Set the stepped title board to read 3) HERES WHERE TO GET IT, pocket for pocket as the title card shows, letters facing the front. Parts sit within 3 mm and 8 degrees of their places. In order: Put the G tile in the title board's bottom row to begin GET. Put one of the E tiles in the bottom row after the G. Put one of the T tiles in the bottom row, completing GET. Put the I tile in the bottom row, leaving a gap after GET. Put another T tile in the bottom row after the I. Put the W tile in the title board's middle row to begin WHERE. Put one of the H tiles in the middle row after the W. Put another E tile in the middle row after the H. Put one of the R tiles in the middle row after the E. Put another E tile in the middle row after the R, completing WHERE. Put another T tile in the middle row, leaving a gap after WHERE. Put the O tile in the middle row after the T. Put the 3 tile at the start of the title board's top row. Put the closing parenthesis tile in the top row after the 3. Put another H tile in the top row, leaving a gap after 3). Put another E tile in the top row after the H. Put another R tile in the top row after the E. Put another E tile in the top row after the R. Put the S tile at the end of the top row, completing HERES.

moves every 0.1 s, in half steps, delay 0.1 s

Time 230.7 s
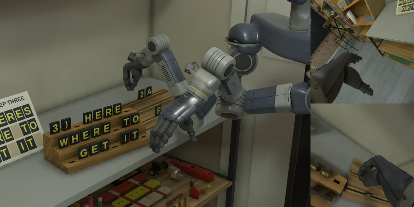C521 R481666726495600506432492573000t516544622i524551624m506551623r490542556l478541551e536682683 L515646561500600500591500541096t515512623i521394624m504394625r487393622l472396602e563641624

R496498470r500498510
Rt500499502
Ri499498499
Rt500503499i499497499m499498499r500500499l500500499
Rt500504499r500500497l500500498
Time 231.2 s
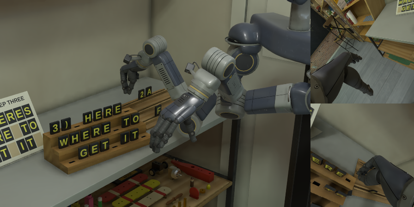C521 R479666718495600506433492574000t516541624i524551626m507550625r490540566l479539559e536682680 L515646561500600500591500541096t515512623i521394624m504394625r487393622l472396602e563641624

hold
R509502505t500501500i500500499m500501500
R521508520500498500500t500490500i501511501m501512501r500500501
R533516534500494500500t500478500i501520501m501519501r500500502l500500502
R542522543500490500500t500475500i501523500m500521500
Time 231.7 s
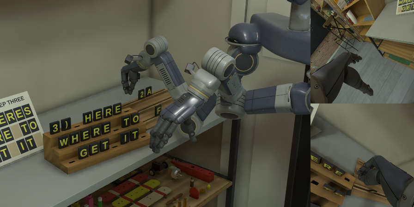C521 R481667719495600506433492573000t515540624i524553626m506553625r490540563l479539557e537683680 L515646561500600500591500541096t515512623i521394624m504394625r487393622l472396602e563641624

R547526550500488502500i499518499m500518500r500500502
R552530556500488502500
R551532554500490500500m500505500
R544532547500490500500i500501500
R535530536
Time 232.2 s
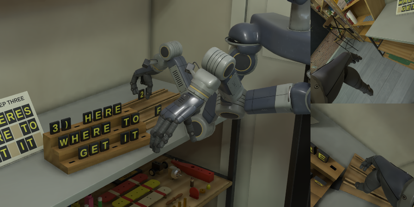C521 R493675734494600505425492566046t515516624i523578625m506578626r490540566l479539559e547688684 L515646561500600500591500541096t515512623i521394624m504394625r487393622l472396602e563641624

R525530525500498500500
R516522512
R508508503
hold
R502498500
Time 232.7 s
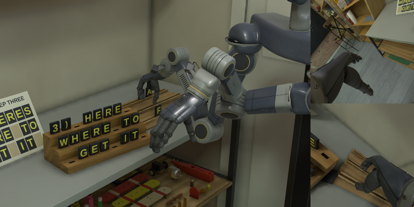C521 R498681740494600505423492564047t515515624i524578625m506577626r490540566l479539559e554691684 L515646561500600500591500541096t515512623i521394624m504394625r487393622l472396602e563641624

hold
Ri500501500
Rt499494501i498508501m499490495
Rt499484501i495518501m499474480
Rt500477499i495521499m500468460
Rt501479498i494519497m500479461
Rm501493472
